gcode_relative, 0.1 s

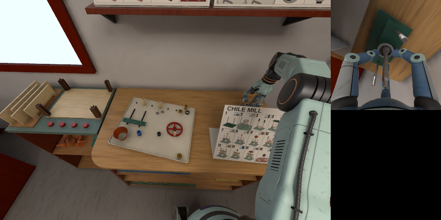R 596 -266 138, -2 2 -100, 100 2 -2, 34, tips 0 -25 145, 21 12 145, -21 12 145. Base. Camera 47 214 701, 63 3 -77, 5 -100 0

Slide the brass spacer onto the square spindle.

G91 G1 X-0.4 Y0.5 Z18.3 A0.0 B0.0 C0.0 S37.1
